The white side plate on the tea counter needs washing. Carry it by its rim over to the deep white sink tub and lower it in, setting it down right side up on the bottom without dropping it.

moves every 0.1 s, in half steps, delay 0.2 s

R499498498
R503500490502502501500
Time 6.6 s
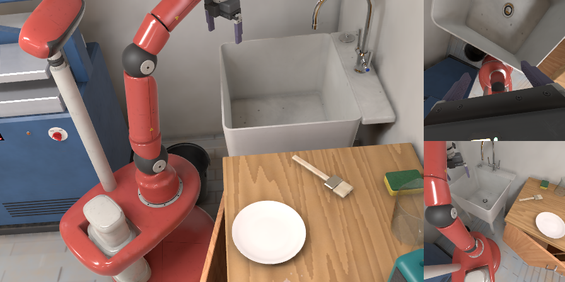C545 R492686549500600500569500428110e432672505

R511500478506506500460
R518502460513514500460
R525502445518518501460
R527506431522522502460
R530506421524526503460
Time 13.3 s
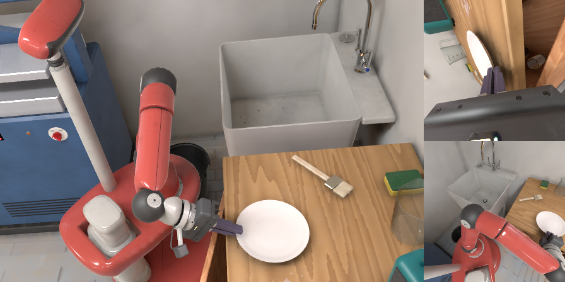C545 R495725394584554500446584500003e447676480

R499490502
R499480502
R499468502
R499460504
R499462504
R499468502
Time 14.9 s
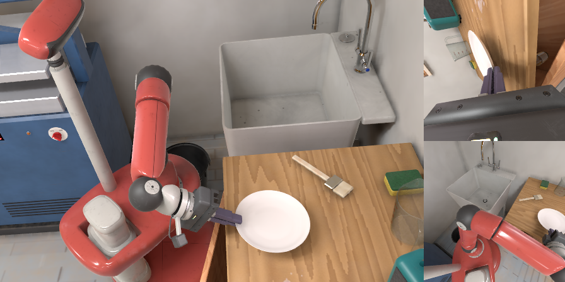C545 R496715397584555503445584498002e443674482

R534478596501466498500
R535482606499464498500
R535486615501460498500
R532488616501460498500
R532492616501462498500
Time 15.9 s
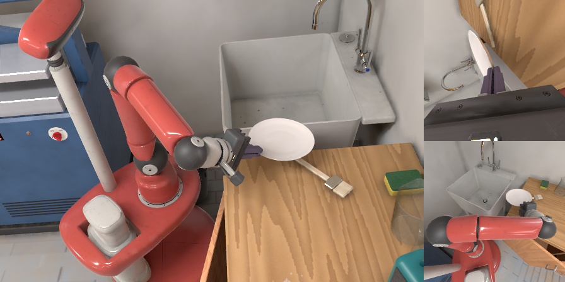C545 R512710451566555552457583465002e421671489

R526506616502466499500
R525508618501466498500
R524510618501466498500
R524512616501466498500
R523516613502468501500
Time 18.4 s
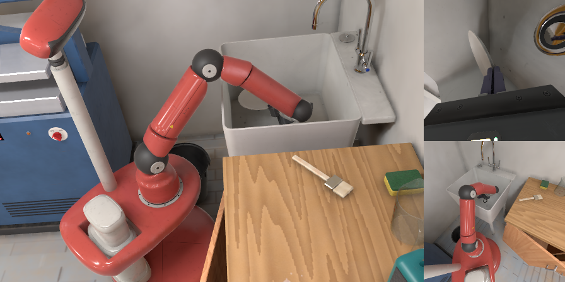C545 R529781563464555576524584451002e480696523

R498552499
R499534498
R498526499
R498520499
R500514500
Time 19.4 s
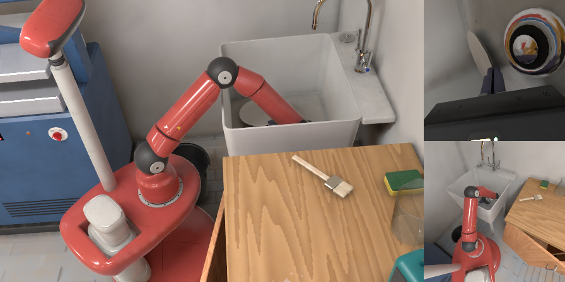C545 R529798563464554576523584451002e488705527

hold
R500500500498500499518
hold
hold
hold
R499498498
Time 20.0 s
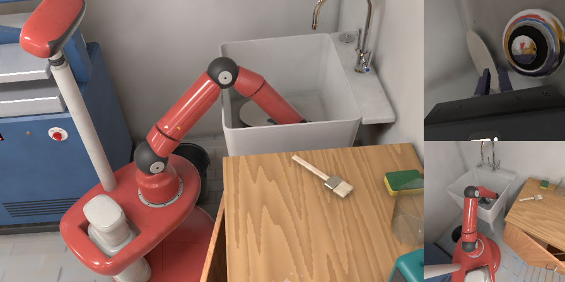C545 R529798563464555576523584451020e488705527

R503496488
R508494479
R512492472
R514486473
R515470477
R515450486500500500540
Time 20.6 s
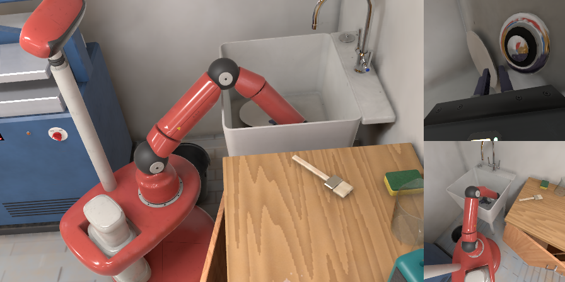C545 R531797559464555576523584451020e489705524

R516426494500500500540
R514408502500500500540
R513398506501500498527e468468495
R512394508e468470495
R510392507e471472491
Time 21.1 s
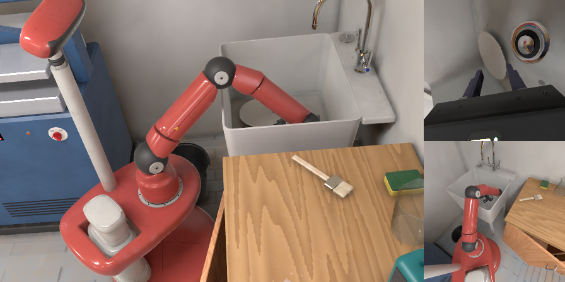C545 R535780557464555576523584451065e484698521

R509390505e474474490
R507392504
R507394506
R505402504
R503414503
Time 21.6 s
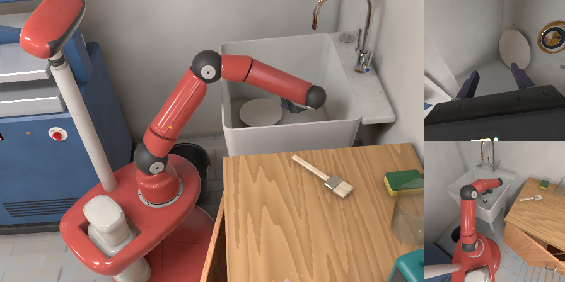C545 R538753558464555575524583450070e476691519

R501432502
R499450502
R500472500
R498488499502500501500
R498498499
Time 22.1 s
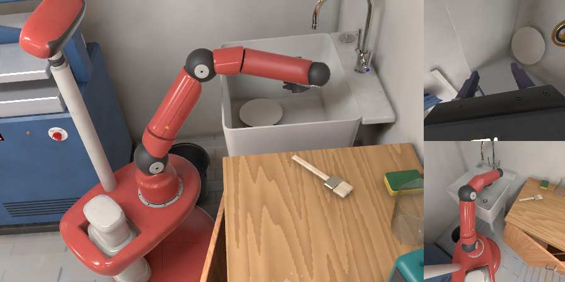C545 R539735559464555575524584451070e474689517

hold
hold
hold
R497500497
hold
R497498497
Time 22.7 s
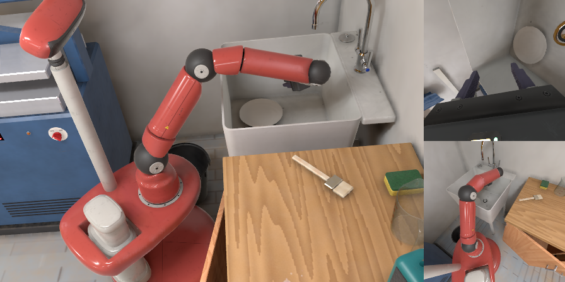C545 R539735559464554576524584451070e474689516

hold
hold
hold
hold
hold
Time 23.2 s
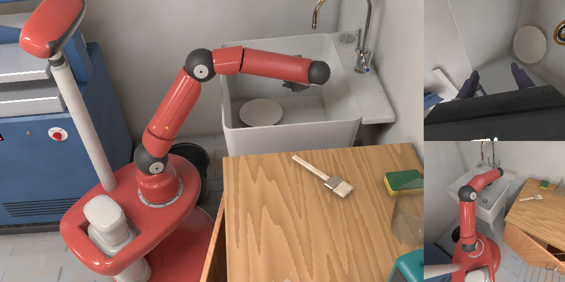C545 R539735558464554576524584451070e474689516

hold
hold
hold
hold
hold
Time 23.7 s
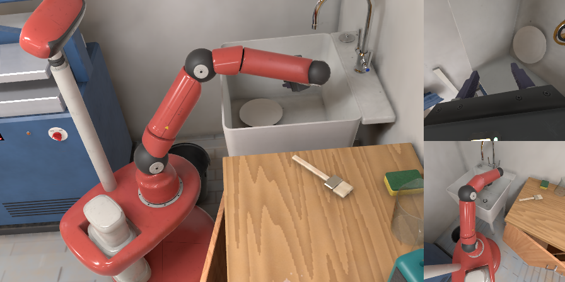C545 R539735559464554576524584451070e474689516

done
